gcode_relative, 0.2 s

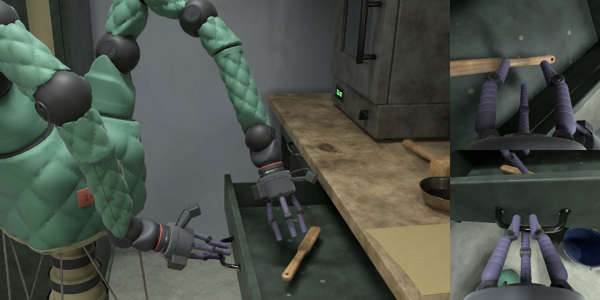R 442 132 700, 53 76 -37, 83 -39 40, 19. L 557 253 741, 54 -18 -82, 52 -69 49, 59. Camera 1117 -668 1344, -60 72 -34, 77 64 0

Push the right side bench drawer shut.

T1 G91 G1 X0.8 Y0.9 Z0.1 A0.0 B0.0 C0.0 S0.0
T2 G91 G1 X-13.6 Y3.9 Z38.0
